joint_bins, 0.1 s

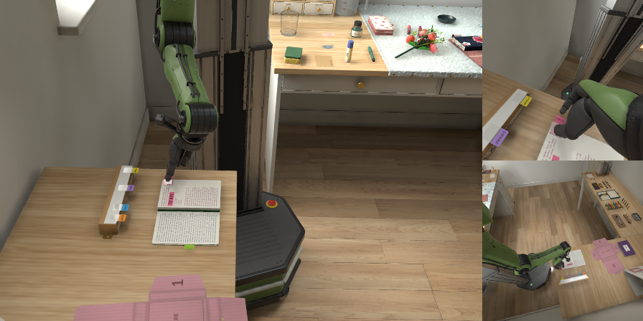R joints 5 10 76 -109 -155, 322 -307 32, 11 -41 -90, -92 31 -25, 14, tips 14 26 124, 16 66 126, 6 44 75, -10 40 66. Torso joints 891. Base. Camera 1324 -504 827, -75 29 -60, 34 94 3

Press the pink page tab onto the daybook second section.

119 127 142 138 141 33 129 128 128 128 128 128 128 128 128 128 128 128 128 128 128 128
